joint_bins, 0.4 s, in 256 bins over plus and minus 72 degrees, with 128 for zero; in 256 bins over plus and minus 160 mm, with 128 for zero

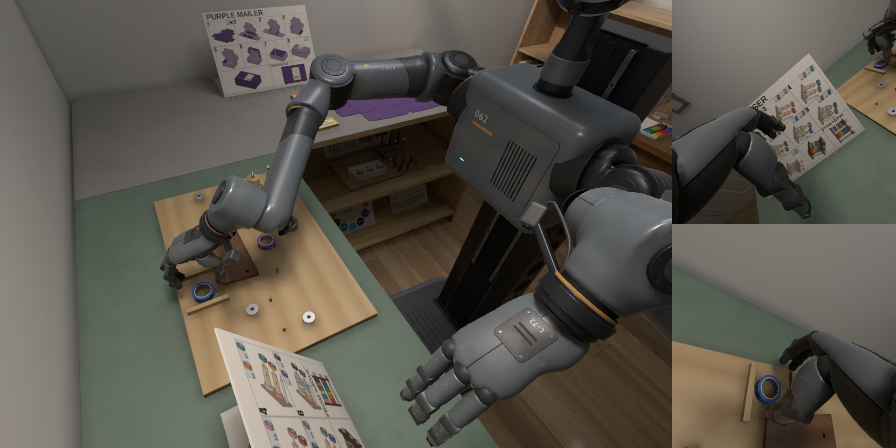R joints 88 36 -96 72 61 -64 89, 746 -94 69, -1 -1 -100, 93 -38 0, 62, tips 16 7 123, 27 86 125, 6 86 125, -13 40 66. L joints 19 73 10 131 70 -96 41, 499 321 269, 0 0 -100, -100 0 0, 96, tips 17 13 122, 29 -106 123, 6 -107 125, -18 -107 121. Torso joints 573. Base. Camera 707 388 660, -34 -62 -71, -90 44 5

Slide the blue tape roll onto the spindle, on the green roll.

127 126 124 126 128 132 131 136 129 133 128 127 124 128 128 124 128 128 128 128 129 128 128 128 129 127 128 255 128 128 128 128 128 128 128 128 128 128 128 128 125 128 128 128
